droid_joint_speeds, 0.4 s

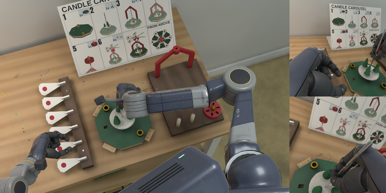R joints 19 79 -93 97 45 -82 103, 507 0 129, -1 23 -97, 95 -29 -8, 0, tips 16 40 124, 21 50 125, 4 52 125, -13 47 122, -28 49 109. L joints 103 60 -96 120 91 -47 20, 407 203 182, 6 -71 -70, -100 1 -9, 8, tips 15 -31 124, 16 -63 125, 6 -44 75, -10 -40 66, -21 -39 60. Torso joints 646. Base. Camera -37 88 1307, 42 -14 -90, -32 -95 -1

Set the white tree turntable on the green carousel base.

[0.00, -0.04, -0.03, -0.01, -0.05, 0.03, 0.01, 1.00, -0.003, 0.000, 0.001, 0.000, 0.000, 0.000, 0.001, -0.002, 0.000, 0.000, 0.000, 0.000, 0.000, 0.000, 0.000, 0.00, 0.00, 0.00, 0.00, 0.00, 0.00, 0.00, 0.92, 0.000, 0.000, 0.000, 0.000, 0.000, 0.000, 0.000, 0.000, 0.000, 0.000, 0.000, 0.000, 0.000, 0.000, 0.000, 0.000, 0.000, 0.000, 0.000]
